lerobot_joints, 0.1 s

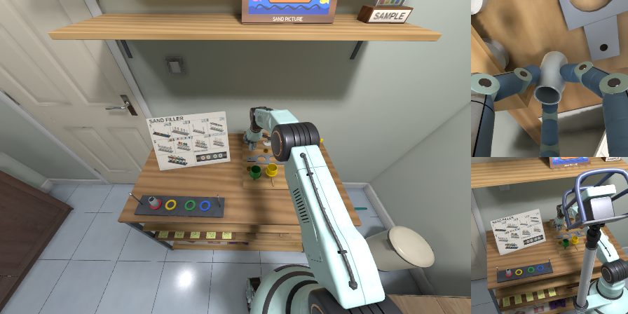R joints -8 65 50 -1 49 -118, 722 108 85, 21 3 -98, -59 80 -10, 24, tips 0 -19 147, 18 10 147, -18 11 147. Torso joints 320. Base. Head 0 50. Camera 45 210 768, 64 0 -77, 0 -100 0
{"j1.pos": -8.5, "j2.pos": 65.1, "j3.pos": 50.1, "j4.pos": -0.9, "j5.pos": 48.8, "j6.pos": -118.1, "grip.pos": 17, "thumb_x.pos": 0.0, "thumb_y.pos": -18.8, "thumb_z.pos": 147.0, "index_x.pos": 18.0, "index_y.pos": 10.1, "index_z.pos": 146.7, "middle_x.pos": -18.0, "middle_y.pos": 10.9, "middle_z.pos": 146.8, "t1.pos": 320.4, "forward.pos": 0.0, "left.pos": 0.0, "turn_left.pos": 0.0, "pan.pos": 0.0, "tilt.pos": 49.9}

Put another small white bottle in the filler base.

{"j1.pos": -11.9, "j2.pos": 57.6, "j3.pos": 65.4, "j4.pos": -2.5, "j5.pos": 41.3, "j6.pos": -113.6, "grip.pos": 7, "thumb_x.pos": 0.0, "thumb_y.pos": -14.5, "thumb_z.pos": 145.4, "index_x.pos": 13.9, "index_y.pos": 7.4, "index_z.pos": 144.8, "middle_x.pos": -12.8, "middle_y.pos": 7.1, "middle_z.pos": 144.4, "t1.pos": 320.4, "forward.pos": 0.0, "left.pos": 0.0, "turn_left.pos": 0.0, "pan.pos": -0.2, "tilt.pos": 49.9}
